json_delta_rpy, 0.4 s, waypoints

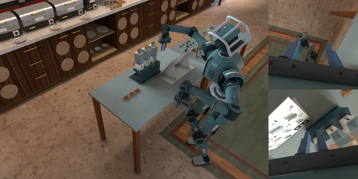R 424 -423 348, 10 8 -99, 94 31 12, 18. L 403 336 320, -1 0 -100, 71 -71 -1, 67. Base. Camera 742 1303 1362, -1 -75 -66, -100 4 -2

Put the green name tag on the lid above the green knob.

{"right": {"position": {"x": -23.6, "y": 65.5, "z": -29.7}, "rotation": {"roll": -4.6, "pitch": 4.5, "yaw": 23.7}}, "left": {"position": {"x": 0.1, "y": 0.0, "z": 0.2}}, "base": {"forward": 0.2, "left": 0.2, "turn_left": 0.0}}
